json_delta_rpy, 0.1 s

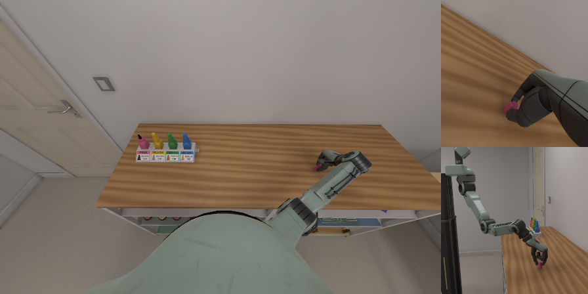R 599 -518 41, 1 0 -100, 96 -27 0, 7, tips 20 38 149, 21 75 150, 9 53 77, -13 50 70. Base. Head 5 50. Camera 107 6 758, 64 5 -77, 8 -100 0

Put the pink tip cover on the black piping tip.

{"arm": {"position": {"x": 0.5, "y": 5.9, "z": 5.5}, "rotation": {"roll": -0.1, "pitch": 0.5, "yaw": 0.5}, "grip": 0.00}}
